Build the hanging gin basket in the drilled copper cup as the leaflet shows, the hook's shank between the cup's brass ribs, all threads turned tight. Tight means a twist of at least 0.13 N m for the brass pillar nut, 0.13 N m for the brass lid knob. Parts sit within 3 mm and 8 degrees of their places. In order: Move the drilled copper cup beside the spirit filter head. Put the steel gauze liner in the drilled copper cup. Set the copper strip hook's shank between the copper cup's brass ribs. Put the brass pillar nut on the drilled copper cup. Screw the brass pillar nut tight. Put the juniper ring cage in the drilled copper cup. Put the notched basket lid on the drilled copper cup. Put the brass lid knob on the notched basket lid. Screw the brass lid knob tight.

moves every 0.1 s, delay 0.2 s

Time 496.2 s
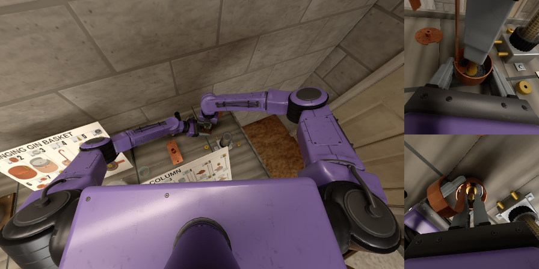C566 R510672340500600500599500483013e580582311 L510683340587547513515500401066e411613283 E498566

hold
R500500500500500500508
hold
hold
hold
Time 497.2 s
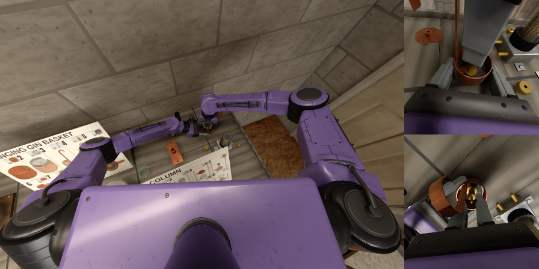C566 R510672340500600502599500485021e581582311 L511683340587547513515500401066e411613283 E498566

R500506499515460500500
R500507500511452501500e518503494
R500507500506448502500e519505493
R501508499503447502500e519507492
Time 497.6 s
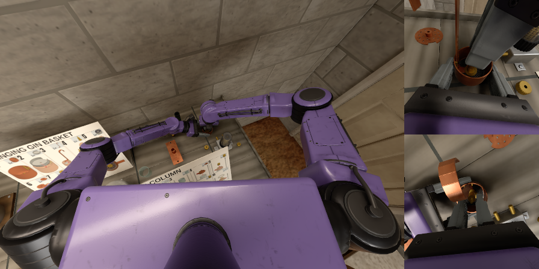C566 R510674340498598519599500514021e583581310 L511683340587547513515500401066e411613283 E498566

R500510500503449502500e515507493
R501513500503454502500e513508493
R500514500503466502500
R500512500502479502500
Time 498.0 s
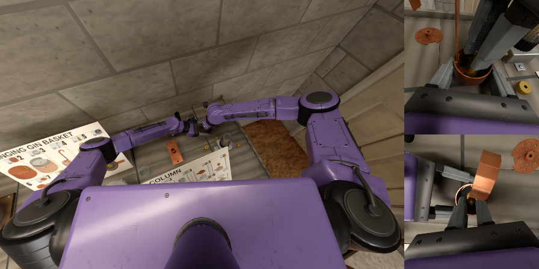C566 R510676340485597518577500563021e588583308 L510683340587547513515500401066e411613283 E498566

hold
R500504499500496501500
hold
hold
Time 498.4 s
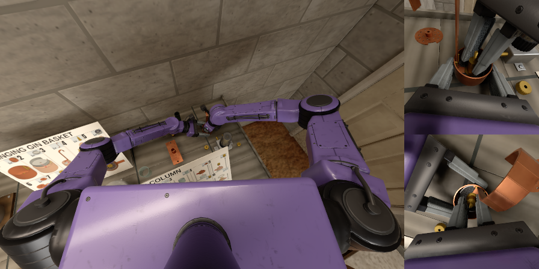C566 R510680340480597516560500580021e590585307 L510683340587547513515500401066e411613283 E498566

hold
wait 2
R500500500500500500479
hold
hold
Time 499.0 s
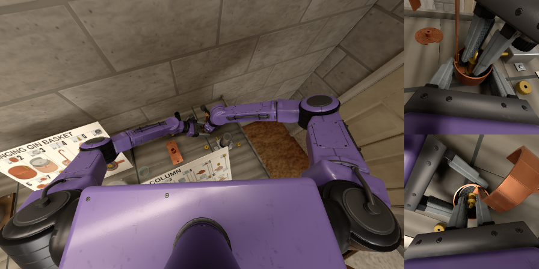C566 R510680340479597515560500580021e590585307 L511683340587547513515500401066e411613283 E498566

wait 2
R500500500500505500500
R500500500500511499500
R500500500500520499500
R500500500500527499500e493503502
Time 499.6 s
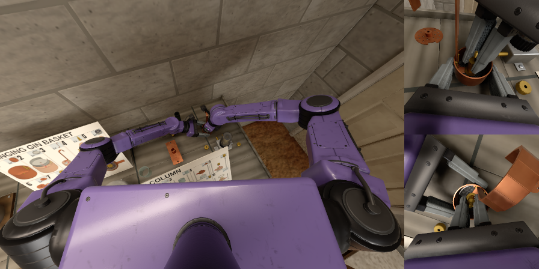C566 R510680340479597516561500579015e590585307 L510683340587547513515500401066e411613283 E498566

R500500500500532500500
R500500500500534500500
R500500500500534500500e491505502
R500500500500534500500
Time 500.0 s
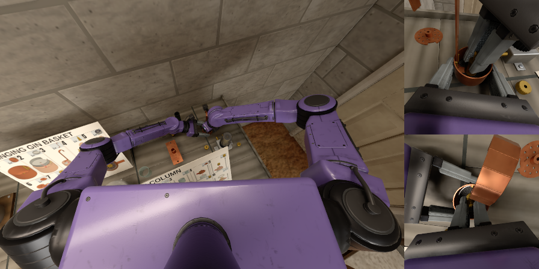C566 R510680340485597521580500560015e589585307 L511683340587547513514500401066e411613283 E498566

R500500500501534500500
R500500501501534500500e489505502
R500500501501531500500
R500500500500526500500
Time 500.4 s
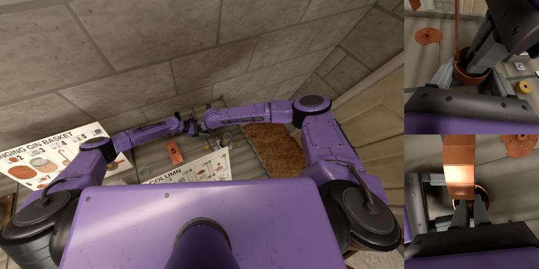C566 R510680340493597525596500529015e586586308 L510683340587547512514500401066e411613283 E498566

R500500500500517500500
hold
R500500500500504500500
hold
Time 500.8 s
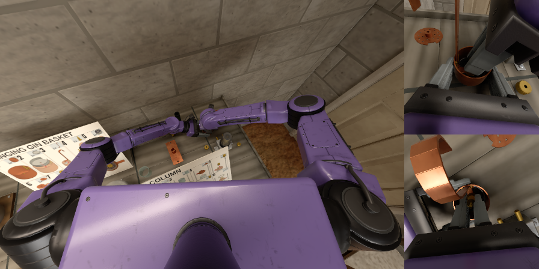C566 R510680340499597526600500504015e583588309 L511683340587547512514500401066e412613283 E498566

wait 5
R501501500
hold
hold
R501501500500506500500
R501501500500512500500
R501501500500521500500e491504501
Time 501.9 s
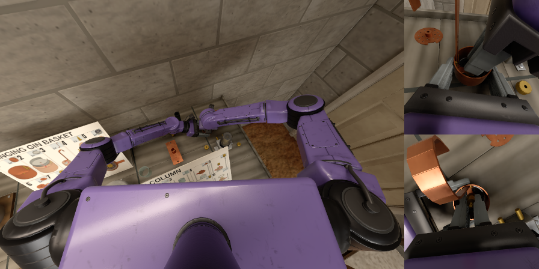C566 R510680340500597526600500502015e583588309 L511683340587547513514500401066e412613283 E498566

R500501500500528500500
R500501500500532500500
R500501500500533500500e485504502
R500501500500530500500
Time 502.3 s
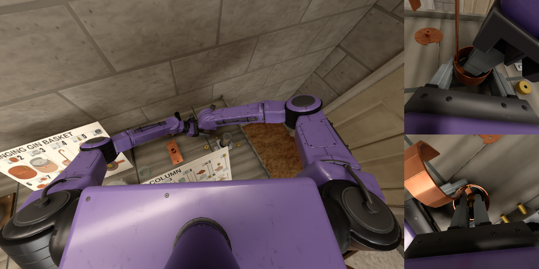C566 R510680340504597526599500486015e581588309 L511683340587547513514500401066e412613283 E498566

R500501500500526500500
hold
R500501500500510500500
hold
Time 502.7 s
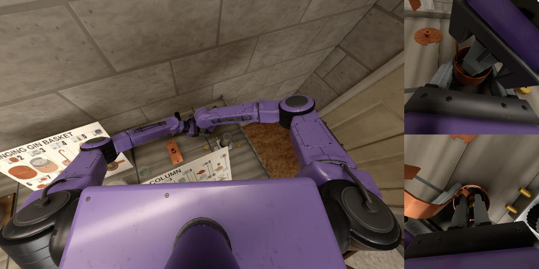C566 R510680340512597523590500455015e576589310 L511683340587547512514500401066e412613283 E498566

hold
hold
hold
R500501500500500500510
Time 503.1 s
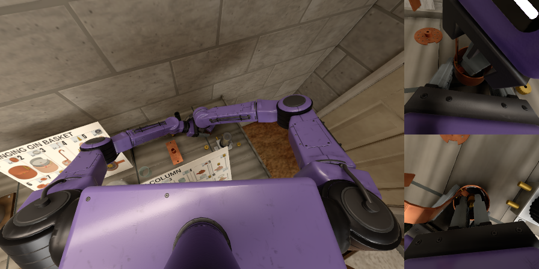C566 R510680340514597522585500448015e575589310 L511683340587547513514500401066e412613283 E498566

R500501500500500500506
hold
hold
R500499499500495500500
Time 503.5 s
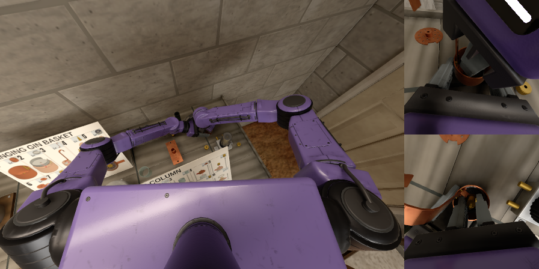C566 R510681340514597522585500448021e575589310 L511683340587547513515500401066e411613283 E498566

R500499500500487500500e506501499
R500499500500474500500
R500500500500462500500e519500496
R500500500500453500500
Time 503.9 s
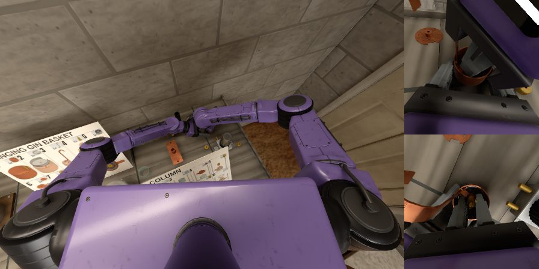C566 R510680340512597523589500454021e576589310 L511683340587547513515500401066e411613283 E498566

R500500500500448500500e524497495
R500500500500446500500
R500500500500445500500e522495495
R500500500500445500500
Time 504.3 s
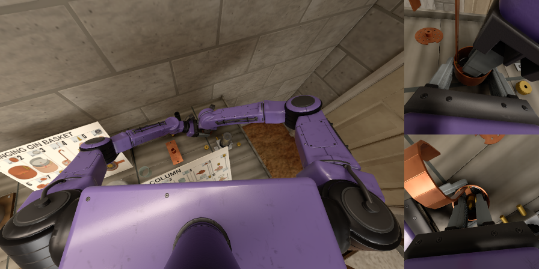C566 R510680340501597526600499499021e581588309 L510683340587547513515500401066e411613283 E498566

R500500499500444500500e518495495
R500499499500448500500
R501499500500455501500
R500499500500467501500
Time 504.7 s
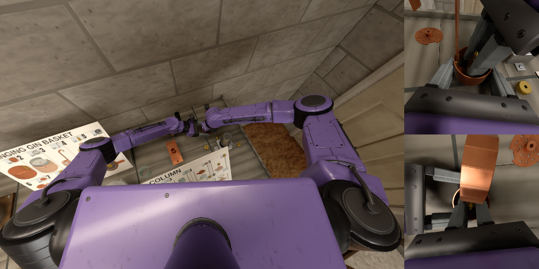C566 R510680340487597522584499554021e587586308 L510683340587547513515500401066e411613283 E498566

hold
hold
R500500500500497500500
R500500500
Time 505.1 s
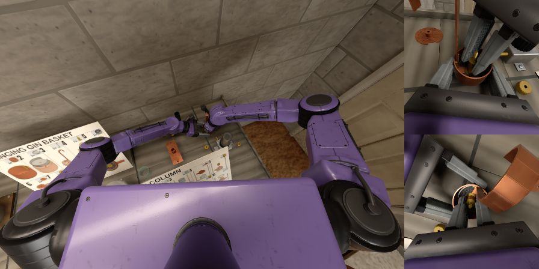C566 R510680340480597516561500579021e590585307 L510683340587547513515500401066e411613283 E498566

hold
hold
R500500500500500500479
hold
hold
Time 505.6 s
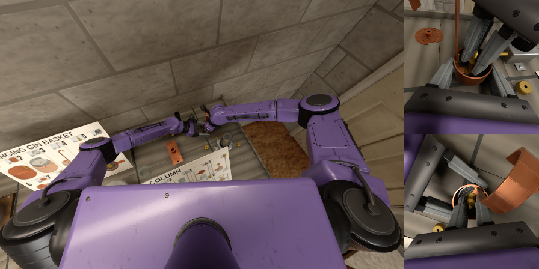C566 R510680340479597516559500580021e590585307 L511683340587547513515500401066e411613283 E498566

hold
R500500500500503500500
R500500500500508500500e500503499
R500500500500516500500
R500500500500524500500
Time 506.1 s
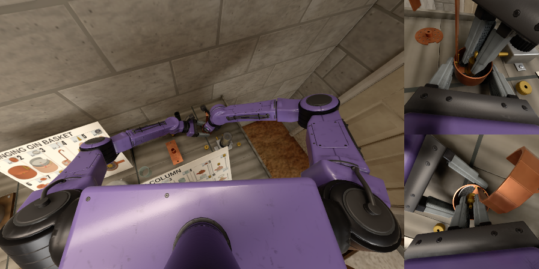C566 R510680340479597516560500580015e590585307 L511683340587547513515500401066e411613283 E498566

R500500500500529500500e495504501
R500500500500533500500
R500500500500534500500
R500500500500535500500e490505502
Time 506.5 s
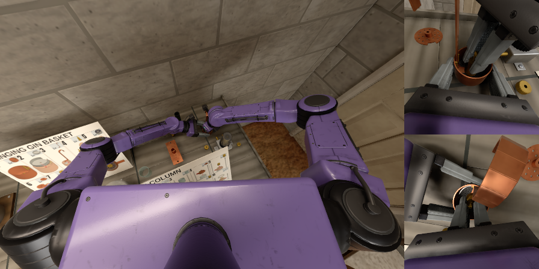C566 R510680340484597520577500564015e589585307 L511683340587547512514500401066e412613283 E498566

R500500500500535500500
R500500500500535500500
R500500500500532500500e489504502
R500500500501528500500
